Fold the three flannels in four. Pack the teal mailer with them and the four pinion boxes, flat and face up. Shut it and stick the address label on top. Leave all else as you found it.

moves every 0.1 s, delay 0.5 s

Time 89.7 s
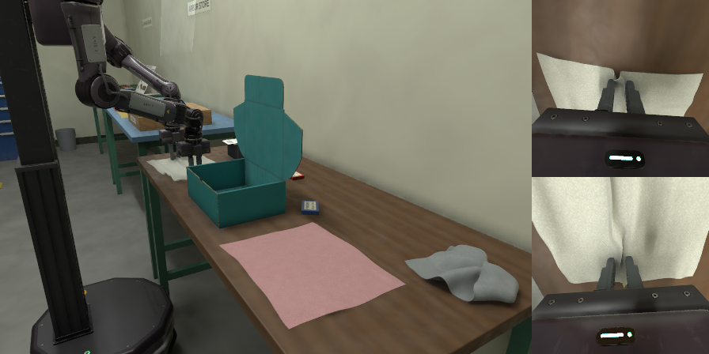C520 R434615573500600500585500552016e384530504 L402615626500600500585500552016e342506652

R500502499500500500495
hold
hold
hold
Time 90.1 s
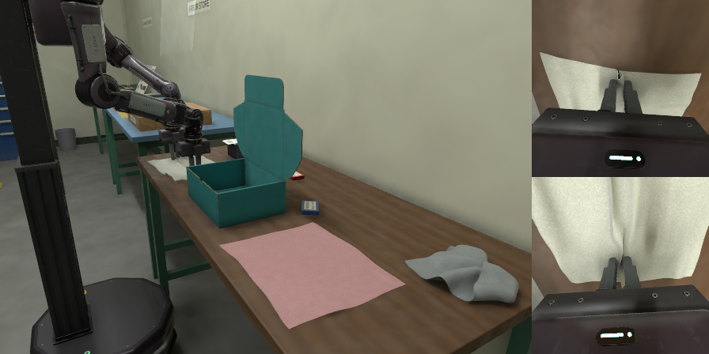C520 R434615573500600500585500552011e384530504 L402615626500600500585500552011e342506652

hold
hold
hold
hold
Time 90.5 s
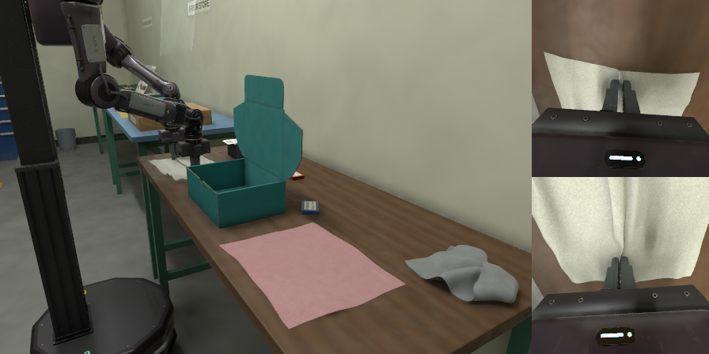C520 R434615573500600500585500552002e384530504 L402615626500600501585499552007e342506652

hold
hold
hold
hold
hold
hold
hold
hold
hold
R499501498
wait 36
R498496497 L499495499500501500500
R497489497 L498488499
R496482497500501500500 L499482499500501500495
R495479496 L498479498
R494477495500501500500 L498476498500501500500
R495476496500502500500 L498476497
R497478497 L498478498500501500500
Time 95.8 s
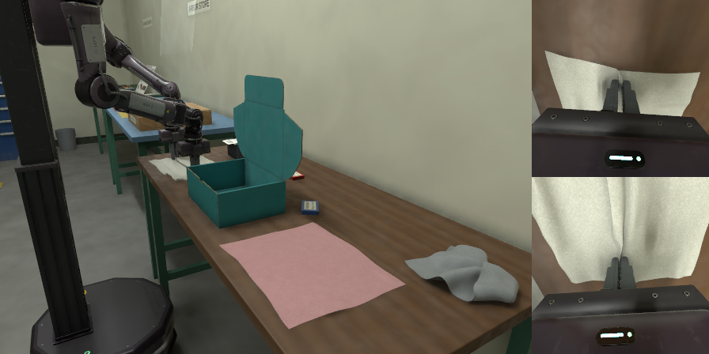C520 R434615573500600500585500552002e383530503 L401615626500600500586500552006e342506652

R499480497500501500500 L500479499500502500500
R500482499 L501481500
R502483500500500499500 L502483500501500499500
R505483502501500498500 L504484501
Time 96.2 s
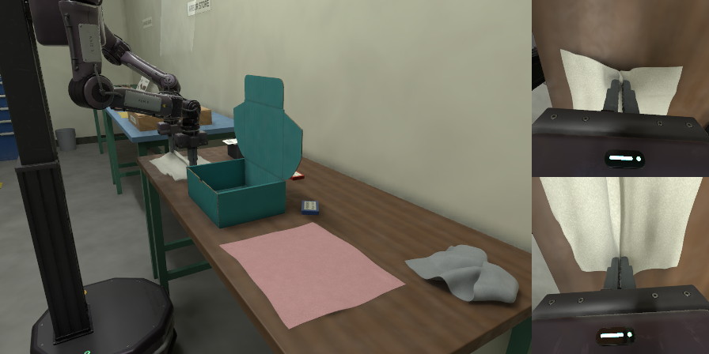C520 R432606572500600501586499551002e381530499 L401606626500600500586500551003e340503656

R506484503 L506483503501500498500
R507484504501500498500 L508483504501500498500e505492505
R509484504501500498500 L509484505501500498500
R510485505501500498500 L509485504501500498500
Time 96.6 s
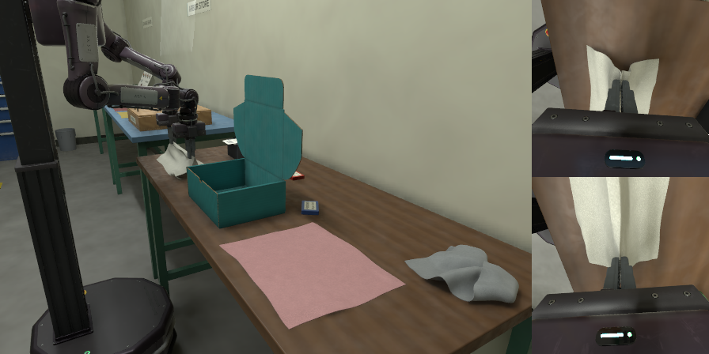C520 R431597571500600501587499549002e379529497 L401597626500600500587499549002e339500658

R510486505501500498500 L509487504502500498500
R508488504501500498500 L509488505
R508489504501500498500 L509488504501500499500
R507491503501500498500 L507490502501500499500
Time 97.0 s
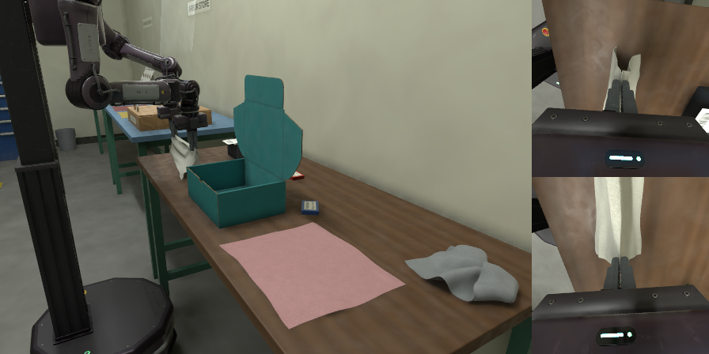C520 R434590573503600502587496549002e381529497 L404589627503600502587496549002e339497660

R505493502 L504493501501500499500
R502495500 L502495501
hold
hold
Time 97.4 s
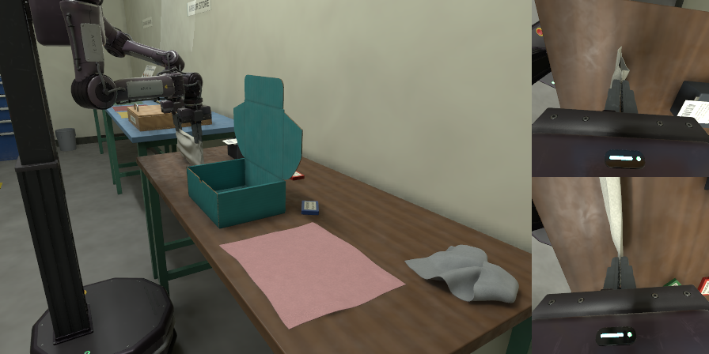C520 R439584575506600503587493549002e384530498 L408584630506600504587493549002e340495661

hold
hold
hold
R500500498
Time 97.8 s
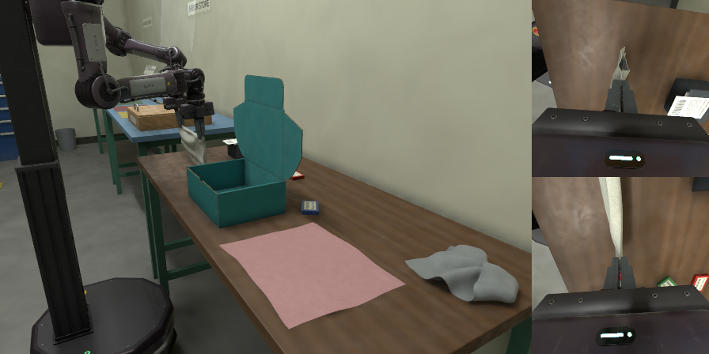C520 R441580577507600504587492549002e386530499 L410580631507600505587491549002e341495662

hold
hold
hold
hold
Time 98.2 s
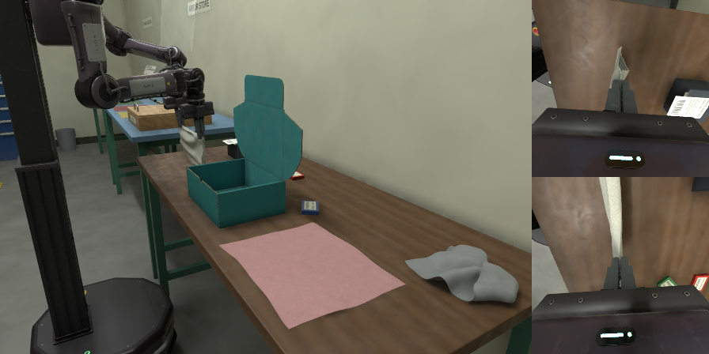C520 R441580577507600504587492549002e386530499 L410580631507600505587491549002e341494662

hold
hold
hold
hold
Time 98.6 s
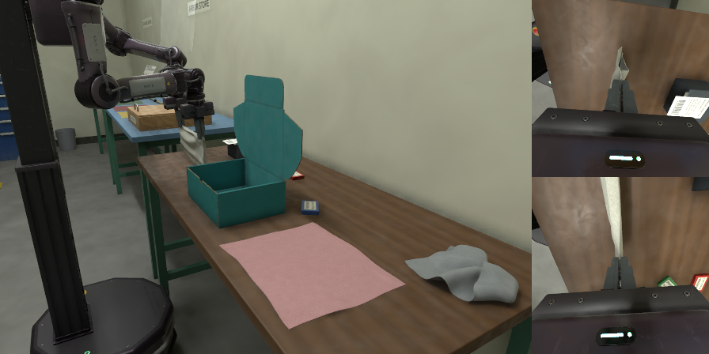C520 R441581576507600504587492549002e386530499 L410580631507600505587491549002e341495662

hold
R498504498501500499500 L498503498501500499500
R496508496502500498500 L496508496501500498500
R494512495502500497500 L494512495502501497500
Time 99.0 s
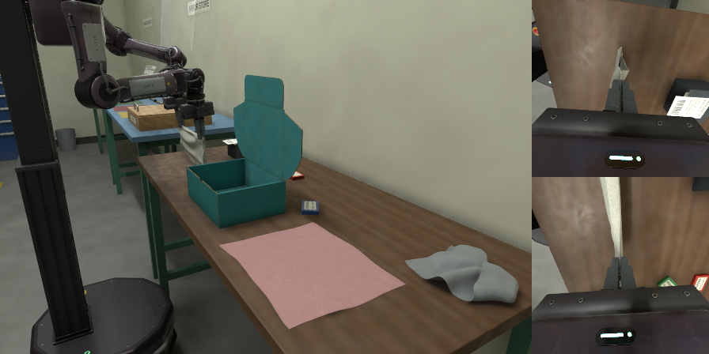C520 R441581576507600504587492549002e386530499 L410580631507600505587491549002e341495662

R493514495502500496500 L492514495502500496500
R492515494503500496500 L492515495502500496500
R491516494503501496500 L491515494502500496500
R490516494503500495500 L490515493503500494500
R489516492503500494500e504496480 L489516493504500494500
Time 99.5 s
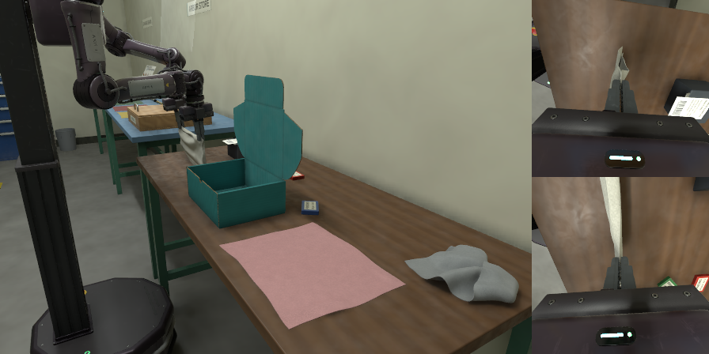C520 R440583576509599505587490549002e385530497 L410582631508599505587490549002e340495661

R487517491504500494500e506495477 L487517492504500493500
R486518491505500493500e507495478 L486518491504500492500
R485518491505500493500e508494480 L485517490504500492500
R484517490504500493500e509494483 L484516490505500492500
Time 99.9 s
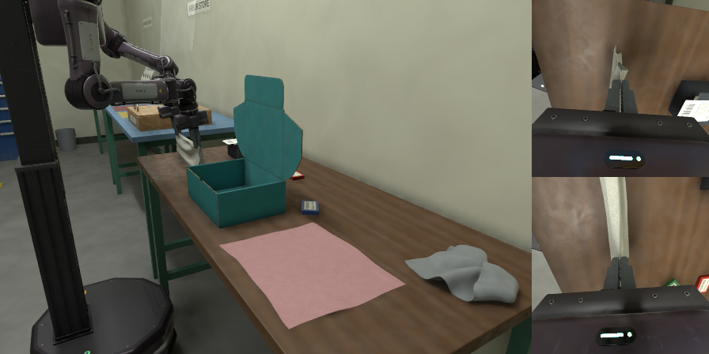C520 R437589574515599509586483548002e383529491 L406589629514599508586484548002e335497661

R486515491504500492500 L486515491505500492500
R487514492504500493500 L486514492504500493500
R488512492504500493500 L487513493504500493500
R487511492504500493500 L489512493504500492500
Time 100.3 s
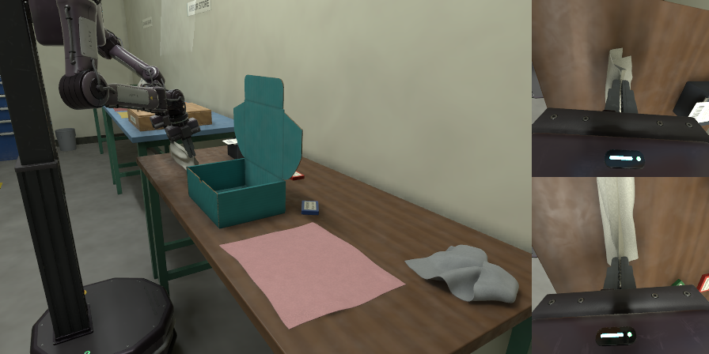C520 R432597571524596514584472547002e385527481 L401597626524596514584472547002e328497661

R488511492504500493500 L489510492504500492500
R489511493504500493500 L489509493504500493500
R490509493504500493500 L490509493504500493500
R490507494504500494500 L491507495504500494500
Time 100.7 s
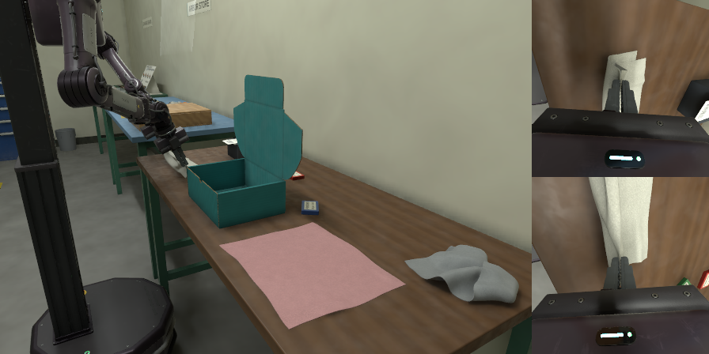C520 R425604567535592519580460545002e389524474 L394604622534592520580461545002e325498661

R492505495503500496500 L493505496503500496500
R495503496501500497510 L495503496502500497510
R497501498500500499507 L496501497501500498507
R497500498500500500515 L497499498500499499515
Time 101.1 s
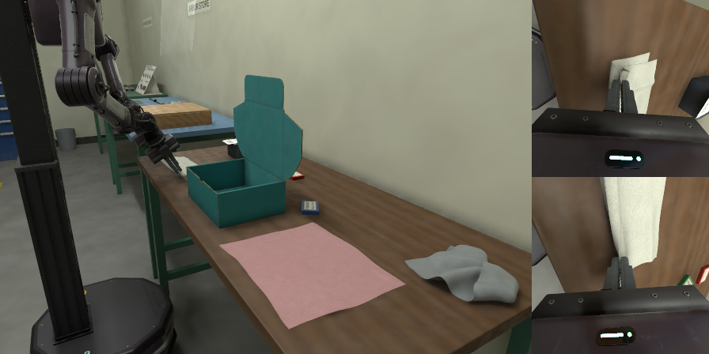C520 R420610564544586525575449542002e388524473 L389609619544586525575450542002e327501658

hold
R498498498500500500524 L499498498500500500517
L498497498
R499497499500500500509 L499497499500500500512
